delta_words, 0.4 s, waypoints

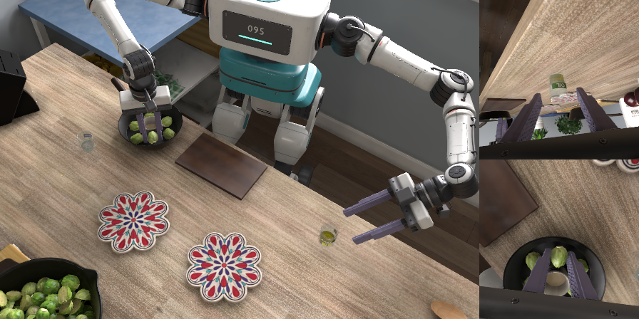R -227 939 851, 0 100 0, -97 0 -23, 30. L 301 906 541, -81 57 -12, 14 0 -99, 66. Base. Camera 978, 2 77 63, 100 -3 0

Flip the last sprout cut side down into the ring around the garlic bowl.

R down 19 tipaway 0 open 9 L right 0
